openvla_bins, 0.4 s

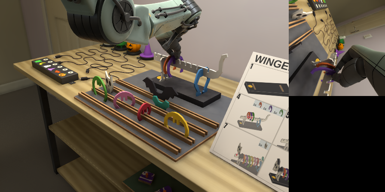R 114 -153 1019, 38 55 74, -60 -46 65, 0, tips 18 49 147, 22 69 149, 8 54 76, -14 52 67. Base. Camera 464, -1 -90 -44

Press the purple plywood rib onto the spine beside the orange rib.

128 119 127 86 131 143 1 128 125 128 128 131 128 128 128 128 128 128 128 128 128 128
